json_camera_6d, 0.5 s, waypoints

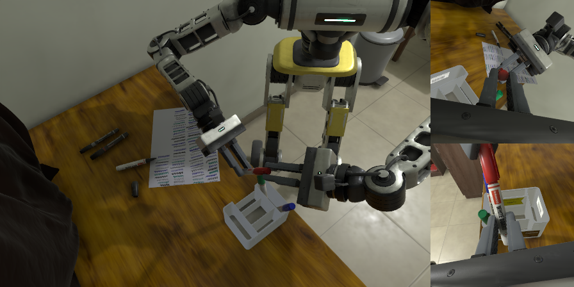R 67 61 703, 56 83 -1, -77 51 -38, 14. L 116 60 615, -81 -8 58, 24 -95 21, 14. Camera 766, -7 -55 -83
{"right": {"position": [0.067, 0.061, 0.703], "rotation": [0.312, -0.223, -0.923, -0.770, 0.511, -0.383], "gripper": 0.014}, "left": {"position": [0.116, 0.060, 0.615], "rotation": [-0.533, -0.315, -0.786, 0.242, -0.946, 0.215], "gripper": 0.014}}

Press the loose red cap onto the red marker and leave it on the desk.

{"right": {"position": [0.069, 0.060, 0.698], "rotation": [0.313, -0.222, -0.923, -0.769, 0.511, -0.384], "gripper": 0.000}, "left": {"position": [0.114, 0.061, 0.621], "rotation": [-0.528, -0.311, -0.790, 0.244, -0.947, 0.210], "gripper": 0.000}}
